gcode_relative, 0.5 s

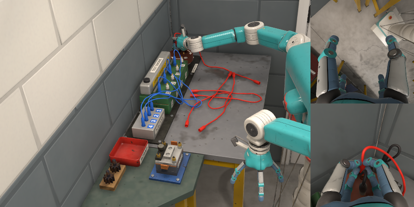R 573 -761 951, 49 -83 -28, -72 -19 -67, 12, tips 0 -10 122, 10 0 122, 0 16 124, -15 0 124. L 328 346 984, 0 -1 -100, -1 -100 1, 126, tips 0 73 123, 73 0 123, 0 -73 123, -73 0 123. Base. Camera 528 1243 1881, 8 -83 -55, -100 -4 -9

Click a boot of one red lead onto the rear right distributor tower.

T1 G91 G1 X-1.0 Y0.4 Z-2.6 A0.1 B-0.6 C-0.9 S0.0
